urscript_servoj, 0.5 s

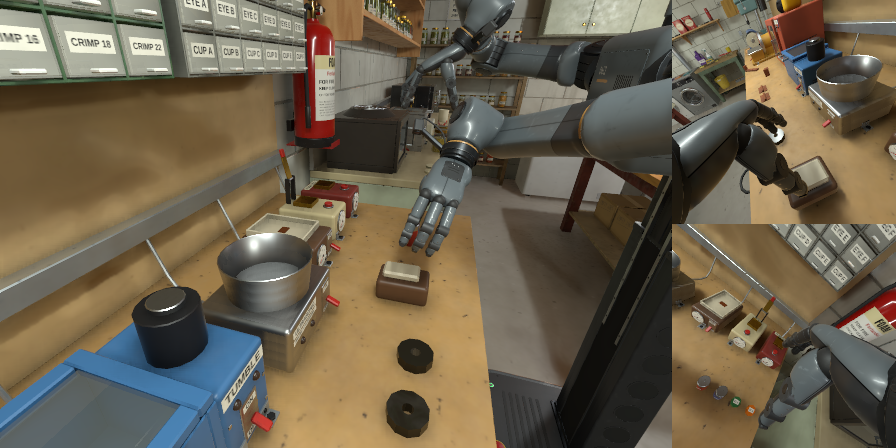R joints 81 52 -49 113 -116 99 -110, 487 -15 337, 0 0 -100, 100 0 0, 96, tips 17 -13 122, 29 106 124, 6 107 125, -18 107 121. L joints 45 82 -66 139 43 -108 164, 470 320 155, 30 4 -95, 1 -100 -4, 88, tips 17 6 124, 28 -99 125, 6 -99 124, -17 -99 121. Torso joints 766. Camera 443 871 420, 27 -86 -43, -95 -31 1
servoj([1.4144, 0.9034, -0.8562, 1.9640, -2.0164, 1.7261, -1.9168]) # right
rq_move(0) # right
set_thumb([0.017, -0.013, 0.122]) # right
set_index([0.029, 0.106, 0.124]) # right
set_middle([0.006, 0.107, 0.125]) # right
set_ring([-0.018, 0.107, 0.121]) # right
servoj([0.7835, 1.4351, -1.1529, 2.4182, 0.7445, -1.8791, 2.8601]) # left
rq_move(20) # left
set_thumb([0.017, 0.006, 0.124]) # left
set_index([0.028, -0.099, 0.125]) # left
set_middle([0.006, -0.099, 0.124]) # left
set_ring([-0.017, -0.099, 0.121]) # left
set_torso([0.766])

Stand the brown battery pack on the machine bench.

halt
